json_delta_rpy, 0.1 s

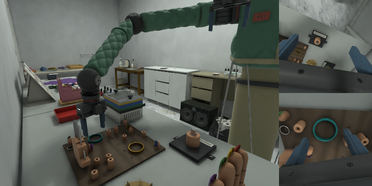R 874 -484 860, 0 0 -100, -100 -7 0, 74. L 440 -134 1262, 0 0 -100, 0 100 0, 110. Base. Camera 1161 32 1167, -72 -64 -27, -66 75 -2

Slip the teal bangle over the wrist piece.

{"right": {"position": {"x": 0.6, "y": -0.7, "z": -9.4}}}
